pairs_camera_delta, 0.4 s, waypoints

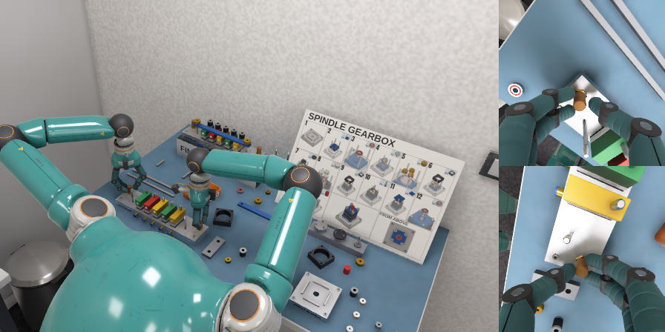R -150 168 1319, -7 78 62, 14 -61 78, 9, tips 0 -15 144, 12 12 146, -12 10 146. L -390 66 1425, -6 79 62, 98 -7 19, 15, tips 0 16 145, 12 -16 147, -12 -15 146. Base. Camera 1014, 7 -78 -62

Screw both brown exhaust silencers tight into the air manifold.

R: position x=+0 y=+0 z=+0 rotation rx=+3.7 ry=-41.2 rz=-32.8 grip=-1 thumb thumb_x=+0 thumb_y=-3 thumb_z=+1 index index_x=+0 index_y=-4 index_z=+0 middle middle_x=+0 middle_y=-3 middle_z=+1 | L: position x=-1 y=-1 z=+1 rotation rx=+3.4 ry=-42.4 rz=-33.1 grip=-9 thumb thumb_x=+0 thumb_y=-5 thumb_z=+0 index index_x=+0 index_y=+6 index_z=+0 middle middle_x=+0 middle_y=+4 middle_z=+1 | base forward=+0 left=+0 turn_left=+0.0
